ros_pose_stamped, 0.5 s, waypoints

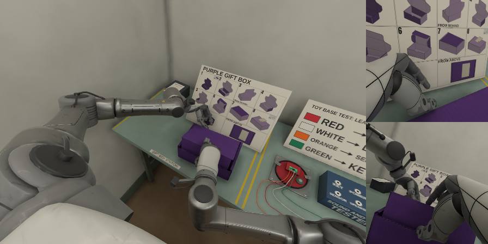R 469 184 122, 54 40 -74, 80 4 60, 31, tips 13 18 134, 16 85 135, 7 47 80, -11 44 71. L 655 240 71, -11 -64 -76, -99 5 10, 13, tips 15 -29 135, 16 -69 136, 7 -47 80, -11 -44 71. Base. Head 33 46. Camera 123 46 659, 58 38 -72, 54 -84 0
right_pose: {position: {x: 0.4691, y: 0.1837, z: 0.1220}, orientation: {x: 0.600, y: 0.715, z: 0.349, w: 0.086}}
right_gripper: {position: 0.0315}
right_thumb: {thumb_x: 0.0133, thumb_y: 0.0182, thumb_z: 0.1336}
right_index: {index_x: 0.0162, index_y: 0.0847, index_z: 0.1355}
right_middle: {middle_x: 0.0070, middle_y: 0.0469, middle_z: 0.0797}
right_ring: {ring_x: -0.0111, ring_y: 0.0438, ring_z: 0.0713}
left_pose: {position: {x: 0.6546, y: 0.2395, z: 0.0715}, orientation: {x: 0.658, y: -0.668, z: 0.203, w: 0.283}}
left_gripper: {position: 0.0131}
left_thumb: {thumb_x: 0.0149, thumb_y: -0.0288, thumb_z: 0.1345}
left_index: {index_x: 0.0163, index_y: -0.0694, index_z: 0.1357}
left_middle: {middle_x: 0.0071, middle_y: -0.0467, middle_z: 0.0797}
left_ring: {ring_x: -0.0106, ring_y: -0.0437, ring_z: 0.0708}
base: {forward: 0.0000, left: 0.0000, turn_left: 0.000}
head: {pan: 0.575, tilt: 0.796}

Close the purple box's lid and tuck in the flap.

right_pose: {position: {x: 0.4582, y: 0.1830, z: 0.0932}, orientation: {x: 0.639, y: 0.722, z: 0.265, w: -0.001}}
right_gripper: {position: 0.0297}
right_thumb: {thumb_x: 0.0133, thumb_y: 0.0194, thumb_z: 0.1341}
right_index: {index_x: 0.0161, index_y: 0.0824, index_z: 0.1354}
right_middle: {middle_x: 0.0070, middle_y: 0.0469, middle_z: 0.0798}
right_ring: {ring_x: -0.0111, ring_y: 0.0433, ring_z: 0.0706}
left_pose: {position: {x: 0.6542, y: 0.2393, z: 0.0711}, orientation: {x: 0.659, y: -0.667, z: 0.204, w: 0.282}}
left_gripper: {position: 0.0133}
left_thumb: {thumb_x: 0.0150, thumb_y: -0.0292, thumb_z: 0.1353}
left_index: {index_x: 0.0161, index_y: -0.0694, index_z: 0.1356}
left_middle: {middle_x: 0.0071, middle_y: -0.0468, middle_z: 0.0799}
left_ring: {ring_x: -0.0106, ring_y: -0.0441, ring_z: 0.0704}
base: {forward: -0.0001, left: -0.0001, turn_left: -0.001}
head: {pan: 0.572, tilt: 0.796}
